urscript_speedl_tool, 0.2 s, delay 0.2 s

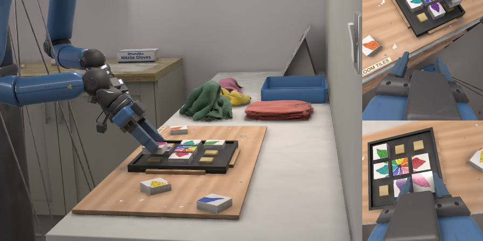R -88 385 1482, 66 74 -15, -21 0 -98, 53. L -196 361 1753, 44 72 -54, -77 0 -63, 70. Base. Camera 459, -1 22 98, 100 5 0

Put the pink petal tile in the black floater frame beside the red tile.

speedl(in_tool([-0.032, -0.002, 0.033, 0.00, 0.00, 0.00]), a=5) # right
rq_move(136) # right
speedl(in_tool([0.000, 0.000, 0.000, 0.00, 0.00, 0.00]), a=5) # left
rq_move(65) # left
set_base([0.000, 0.000, 0.00])
